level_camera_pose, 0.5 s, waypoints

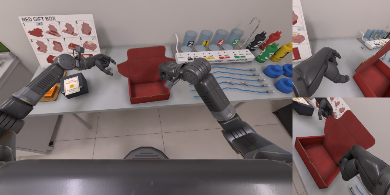R 84 466 402, -8 98 20, -58 -21 79, 0, tips 21 44 80, 18 45 124, 6 44 75, -10 40 66, -22 38 60. L -189 472 487, 74 67 -5, -7 0 -100, 47, tips 15 -4 124, 15 -89 125, 6 -44 74, -10 -41 66, -21 -39 60. Base. Head 0 58. Camera 1455, 0 85 53, 100 0 0
R521617351492598520442479579000t500500500i500500500m500500500r500500500l500500500 L453618372574567495493500400047t500500500i500500500m500500500r500500500l500500500 B500500500 E500500

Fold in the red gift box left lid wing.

R512620348496599515404492525000t500501500i500502500l500500501
